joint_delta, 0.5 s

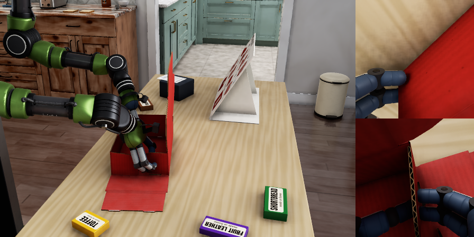R joints -10 -6 88 41 -52 82, 519 -105 24, 44 -4 -90, -15 -99 -3, 0, tips 0 -4 126, 12 10 130, -12 10 130. L joints 0 -16 98 47 -58 118, 397 122 18, 1 -21 -98, 68 -72 16, 17, tips 0 17 127, 12 -18 128, -12 -17 130. Torso joints 719. Base. Camera 669 -1036 600, -8 91 -41, 100 9 0

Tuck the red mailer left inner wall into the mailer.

R502501486510504489501t500512492i500486492m500485492 L507499497510498491484t500484490i500508499m500509496 B500500500
